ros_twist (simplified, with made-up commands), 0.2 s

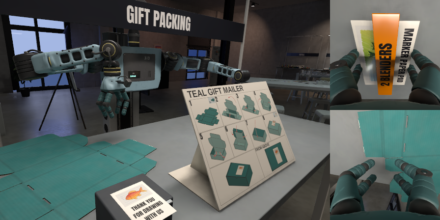R 374 -276 136, 5 0 -100, 24 -97 1, 39, tips 19 -28 131, 19 27 131, -19 27 131, -19 -27 131. L 419 492 26, 0 -1 -100, 0 -100 1, 99, tips 19 57 131, 19 -58 131, -19 -58 131, -19 58 132. Base. Camera 1059 -600 349, -74 62 -26, 63 78 3

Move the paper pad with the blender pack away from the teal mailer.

right_twist: {linear: {x: 0.000, y: 0.000, z: 0.000}, angular: {x: 0.00, y: 0.00, z: 0.00}}
right_gripper: {position: 0.039}
right_thumb: {thumb_x: 0.000, thumb_y: 0.000, thumb_z: 0.000}
right_index: {index_x: 0.000, index_y: 0.000, index_z: 0.000}
right_middle: {middle_x: 0.000, middle_y: 0.000, middle_z: 0.000}
right_ring: {ring_x: 0.000, ring_y: 0.000, ring_z: 0.000}
left_twist: {linear: {x: -0.002, y: 0.009, z: -0.039}, angular: {x: 0.00, y: 0.00, z: 0.00}}
left_gripper: {position: 0.084}
left_thumb: {thumb_x: 0.000, thumb_y: 0.011, thumb_z: 0.002}
left_index: {index_x: 0.000, index_y: -0.022, index_z: 0.003}
left_middle: {middle_x: 0.000, middle_y: -0.023, middle_z: 0.004}
left_ring: {ring_x: 0.000, ring_y: 0.023, ring_z: 0.003}
cmd_vel: {linear: {x: 0.000, y: 0.000}, angular: {z: 0.00}}
